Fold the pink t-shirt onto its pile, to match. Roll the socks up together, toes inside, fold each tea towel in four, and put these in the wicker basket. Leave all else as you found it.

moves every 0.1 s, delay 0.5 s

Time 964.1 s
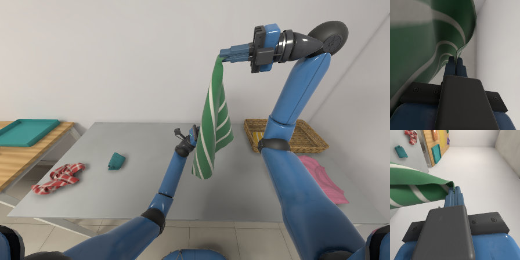C542 R516523354404517522479403485002e570592329 L517587363559420507488500599006e458648284 E500542

hold
hold
hold
hold
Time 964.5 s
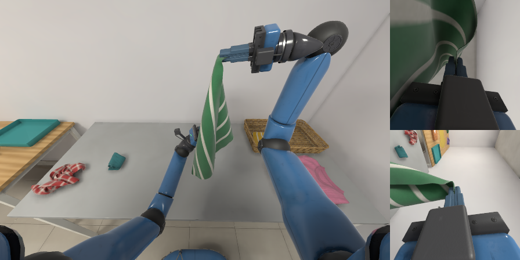C542 R516523354404517522479403485002e570592329 L517587363559420507488500599006e458648284 E500542

hold
hold
hold
hold
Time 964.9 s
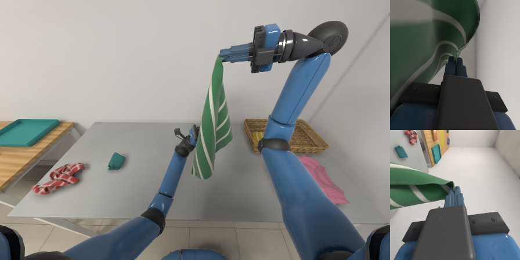C542 R516523354404517522479403485002e570592329 L517587363559420507488500599006e458648284 E500542

hold
hold
hold
hold
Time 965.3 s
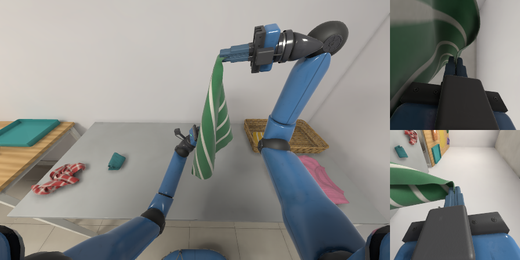C542 R516523354404517522479403485002e570592329 L517587363559420507488500599006e458648284 E500542

hold
hold
hold
hold
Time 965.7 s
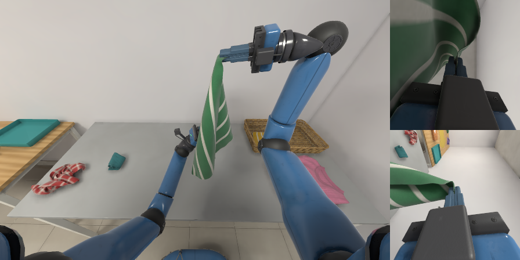C542 R516523354404517522479403485002e570592329 L517587363559420507488500599006e458648284 E500542

hold
hold
hold
hold
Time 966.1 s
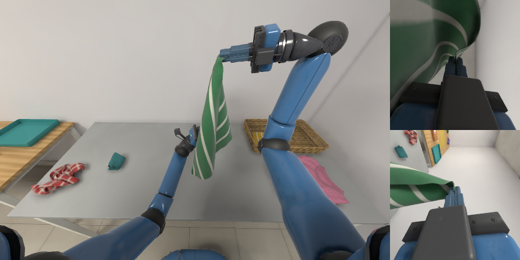C542 R516523354404517522479403485002e570592329 L517587363559420508488500599006e458648284 E500542

hold
hold
hold
hold
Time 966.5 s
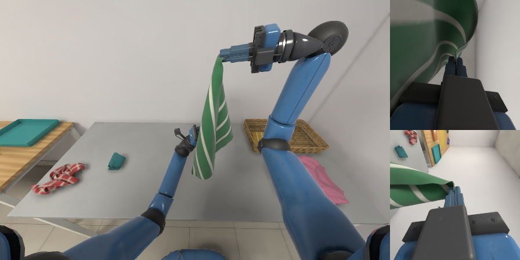C542 R516523354404517522479403485002e570592329 L517587363559420507488500599006e458648284 E500542

hold
hold
hold
hold
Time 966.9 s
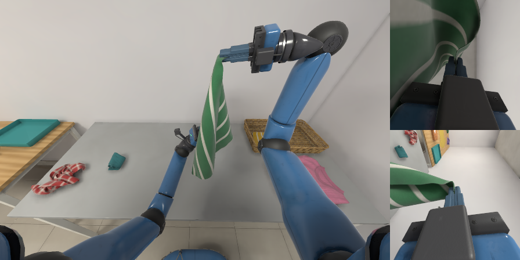C542 R516523354404517522479403485002e570592329 L517587363559420507488500599006e458648284 E500542

hold
hold
hold
hold
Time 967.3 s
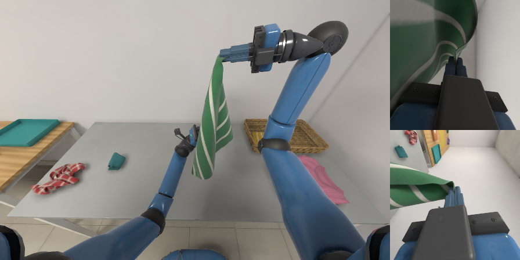C542 R516523354404517522479403485002e570592329 L517587363559420507488500599006e458648284 E500542

hold
hold
hold
hold
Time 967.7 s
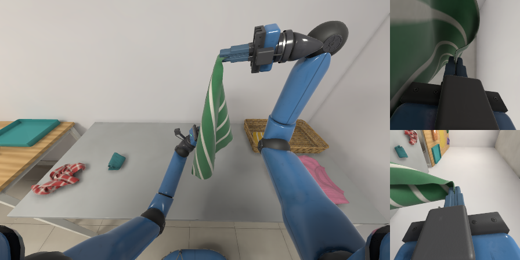C542 R516523354404517522479403485002e570592329 L517587363559420507488500599006e458648284 E500542

hold
hold
hold
hold
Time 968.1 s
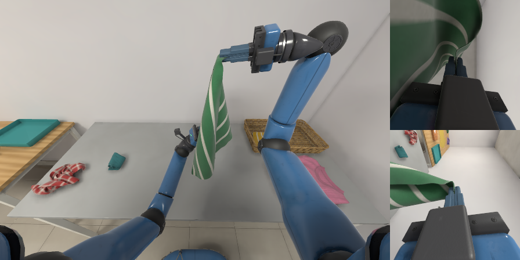C542 R516523354404517522479403485002e570592329 L517587363559420507488500599006e458648284 E500542

hold
hold
hold
hold
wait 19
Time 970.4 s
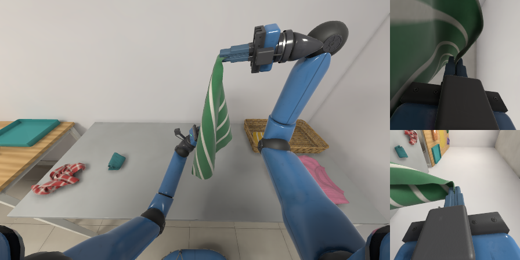C542 R516523354404517522479403485002e570592329 L517587363559420507488500599006e458648284 E500542

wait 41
R502500501 L497500501500499502500
R504502504501500499500 L493500503500499504500
R506504506503500498500 L489500505500498506500
R507505508504500498500 L486501506501497508500
R509507511504500498500 L482501508501496511500
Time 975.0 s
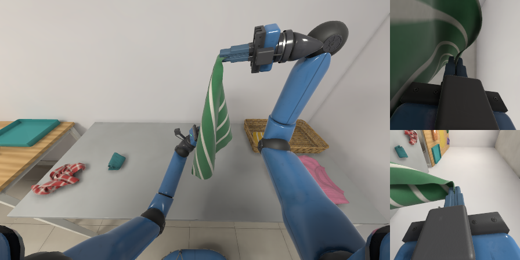C542 R516523354404517522479403485002e570592329 L517587363559420507488500599006e458648284 E500542

R510509513504500497500 L479500510500496513500
R511510514505500497500 L478499510500496513500
R511511514505500497500 L479498510500497513500
R510512514504501496500 L479497511499497513500
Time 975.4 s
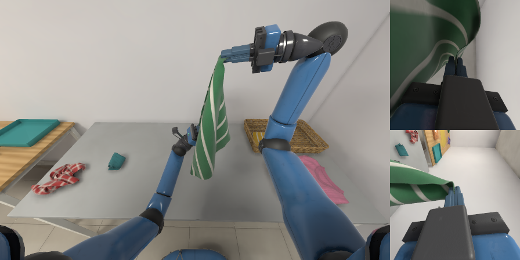C542 R518524356404518522477404482002e572592329 L514587365565424509485499599006e455648285 E500542

R509513514504501496500 L479496511498497513500
R509513514505500497500 L480496511498498513500
R508514514505500497500 L480495511497498513500
R508516514504500497500 L480494512496499513500
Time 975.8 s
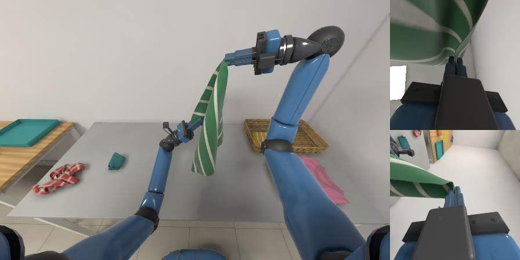C542 R523529362405521523474407475002e574594328 L505587369577438512480495598006e449648287 E500542

R508516514504500497500 L481493512495499513500
R507516514504500496500 L482493511494499513500
R506517514504501496500 L483493510493499512500
R505517513504501497500 L484492510492499511500
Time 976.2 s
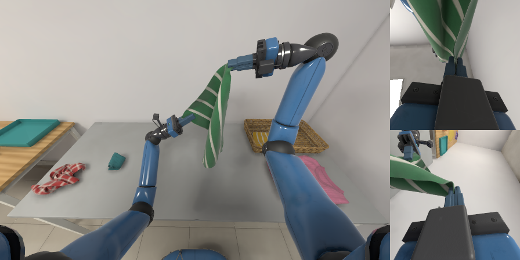C542 R527534369406524525469410469002e575596327 L496585375587455517478493597006e444645292 E500542

R505516512504500497500 L485492510492499511500
R504516512504500497500 L486492510492498511500
R503517513503500497500 L487492510491498510500
R502517512503500497500 L488491510490498509500
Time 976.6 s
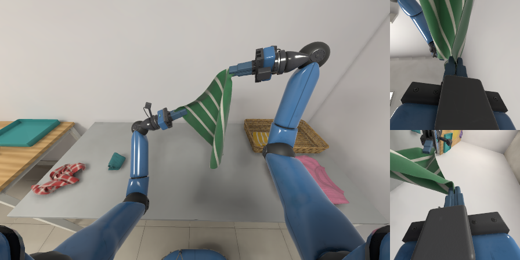C542 R530542375408527527464414464002e575598326 L487583380594474521477497597006e438639300 E500542

R502517512503500497500 L488491510490498509500
R502517512503500497500 L489491509490498509500
R501516511503500497500 L490491508490498509500
R500516510503500497500 L491491508489498508500
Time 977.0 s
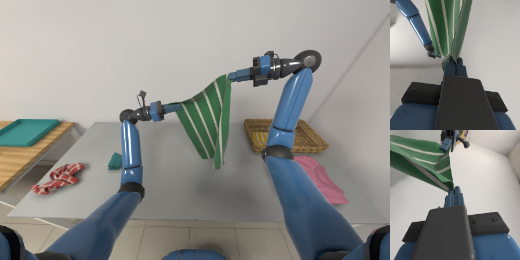C542 R532549381409530529460418459002e575601325 L481580384597493525475505597006e434631308 E500542

R500516510503500498500 L492490509489497507500
R499516510503500498500 L493491509489496507500
R499515510503500497500 L493491508489496507500
R499513509 L494492506490496506500
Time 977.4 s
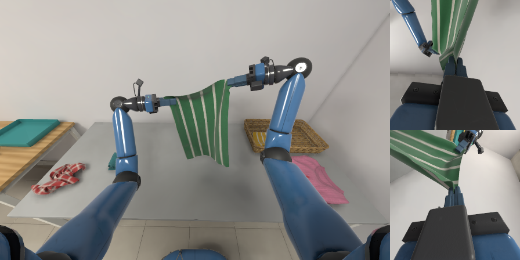C542 R533557386410532530457421456002e574604324 L476576389596510528471517594006e430622315 E500542

R499511507502500498500 L496493505492497505500
R499508504 L498495503494498504500
R499505503501500499500 L498496502496499502500
L499498501498499501500
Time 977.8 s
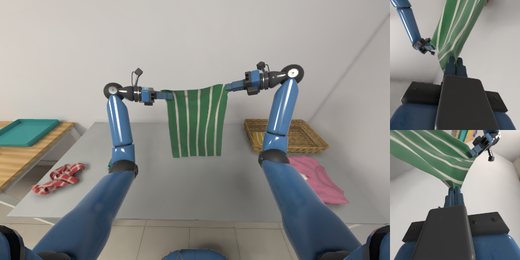C542 R533564391411534531454425452002e572606323 L472572393592525529464529589006e429613321 E500542

hold
hold
hold
hold
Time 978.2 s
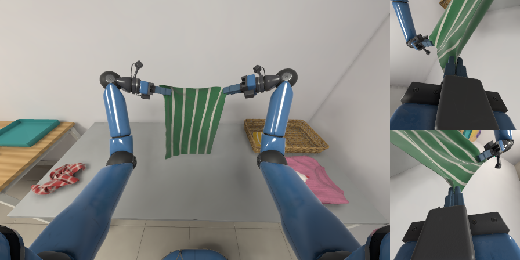C542 R533569394412536532453427450002e572607323 L471570395589535529459536584006e429607324 E500542

hold
R500500500
hold
hold
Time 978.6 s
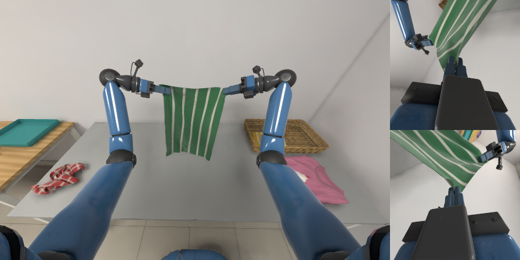C542 R532569394412536532452428450002e571607323 L470569395589536529458536583006e429607324 E500542

hold
hold
hold
hold
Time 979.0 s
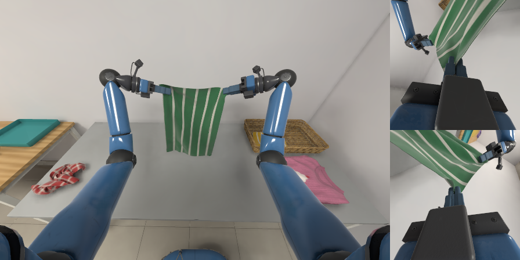C542 R532569394412536532452428450002e571607323 L470569395589536529458536583006e429607324 E500542

hold
hold
hold
hold
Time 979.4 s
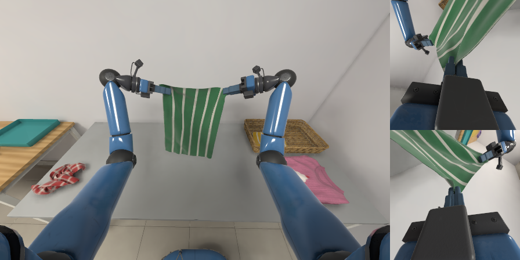C542 R532569394412536532452428450002e571607323 L470569395589536529458536583006e429607324 E500542

hold
hold
hold
hold
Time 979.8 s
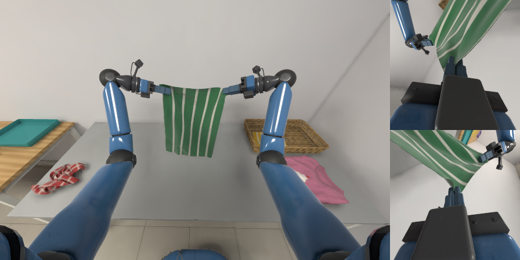C542 R532569394412536532452428450002e571607323 L470569395589536529458536583006e429607324 E500542

hold
hold
hold
hold
